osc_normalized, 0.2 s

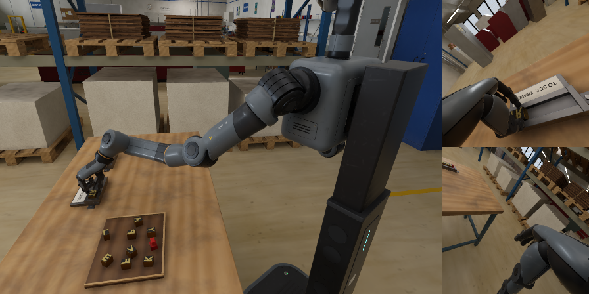R 432 -259 1064, 0 0 -100, 100 0 0, 96, tips 17 -13 122, 29 106 123, 6 107 125, -18 107 121. L 597 612 864, 1 0 -100, -25 -97 0, 13, tips 16 -26 124, 25 -66 125, 6 -45 64, -13 -42 57. Base. Camera -327 781 1445, 68 -60 -43, -65 -76 2

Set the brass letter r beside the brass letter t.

[0.000, 0.000, 0.000, 0.000, 0.000, 0.000, -1.00, 0.000, 0.000, 0.000, 0.000, 0.000, 0.000, 0.000, 0.000, 0.000, 0.000, 0.000, 0.000, -0.051, -0.016, 0.107, 0.001, 0.000, 0.027, 0.66, 0.002, 0.015, 0.000, 0.004, -0.018, 0.000, 0.000, 0.003, 0.013, 0.000, 0.002, 0.008, 0.000, 0.000, 0.000]
